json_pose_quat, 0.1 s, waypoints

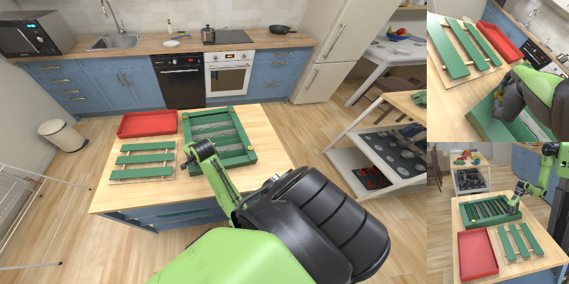R 465 -161 52, 0 0 -100, 100 -2 0, 10, tips 16 30 106, 19 64 109, 6 44 71, -10 41 63. Base. Head -35 52. Camera 112 -43 650, 51 -35 -79, -57 -82 0
{"arm": {"position": [0.465, -0.161, 0.052], "rotation": [0.000, 0.715, 0.699, 0.000], "gripper": 0.010, "thumb": [0.016, 0.030, 0.106], "index": [0.019, 0.064, 0.109], "middle": [0.006, 0.044, 0.071], "ring": [-0.010, 0.041, 0.063]}, "base": [0.000, 0.000, 0.000], "head": [-0.609, 0.906]}

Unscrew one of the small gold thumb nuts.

{"arm": {"position": [0.465, -0.162, 0.051], "rotation": [0.000, 0.715, 0.699, -0.001], "gripper": 0.000, "thumb": [0.017, 0.032, 0.105], "index": [0.019, 0.062, 0.107]}, "head": [-0.608, 0.906]}
